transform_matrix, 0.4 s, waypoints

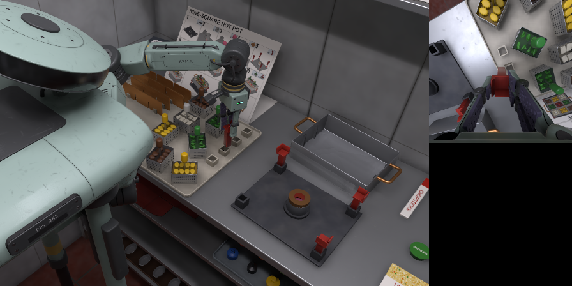R 641 -40 139, 1 0 -100, 40 92 0, 29. Base. Camera -165 -602 945, 59 45 -66, 64 -77 4
matrix: -0.916 0.402 0.006 0.641 0.402 0.916 0.000 -0.040 -0.006 0.003 -1.000 0.139; gripper: 0.029
base: 0.000 0.000 0.000

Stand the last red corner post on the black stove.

matrix: -0.510 0.860 0.001 0.611 0.860 0.510 0.001 -0.073 0.000 0.001 -1.000 0.139; gripper: 0.021
